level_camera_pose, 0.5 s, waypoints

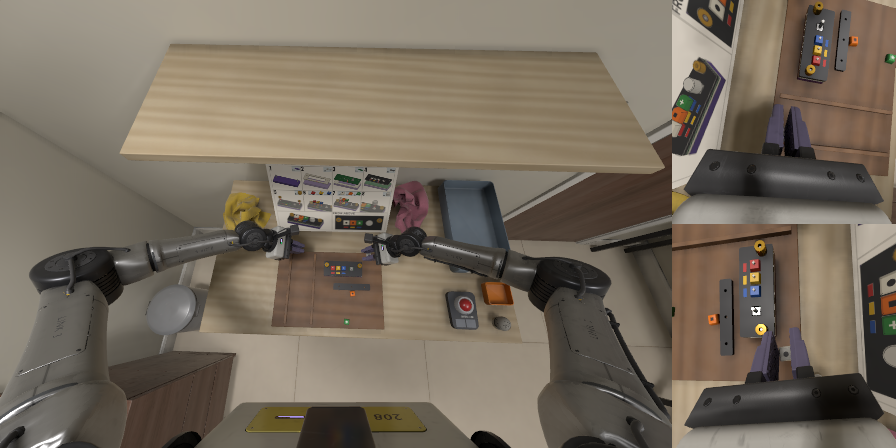R 110 765 182, -65 76 -5, -9 0 100, 17. L -127 733 196, 67 74 -2, -3 0 -100, 7. Base. Head 0 69. Camera 833, 0 93 36, 100 0 0
R528691296435576495491500600017 L468683299567574498497500400007 B500500500 E500500

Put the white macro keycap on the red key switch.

R504688288435576500500500600010 L468683299567575498497500400008
